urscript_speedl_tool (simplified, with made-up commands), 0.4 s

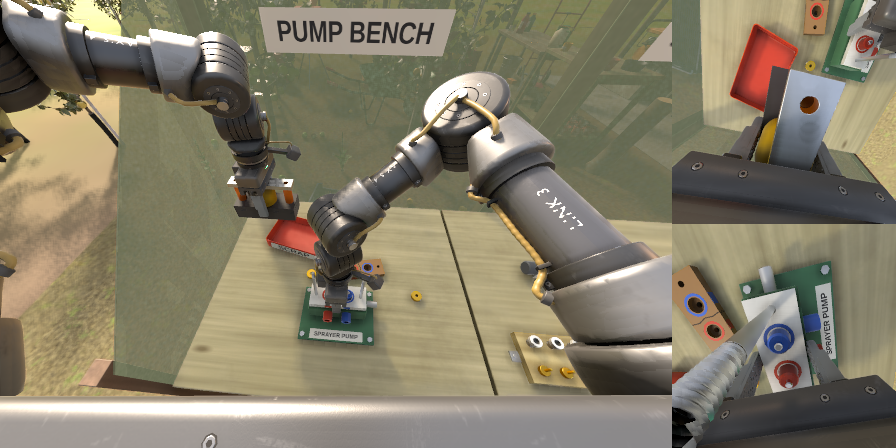R 4 570 234, 0 100 0, -8 0 -100, 61. L -171 392 399, 0 100 0, -9 0 -100, 56. Base. Head 0 50. Camera 649, 0 77 64, 100 0 0

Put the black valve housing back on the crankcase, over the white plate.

right: speedl(in_tool([0.000, 0.002, -0.022, 0.00, 0.00, 0.00]), a=5)
right: rq_move(89)
left: speedl(in_tool([0.000, 0.000, 0.000, 0.00, 0.00, 0.00]), a=5)
left: rq_move(149)
set_base([0.000, 0.000, 0.000])
set_head([0.00, 0.00])
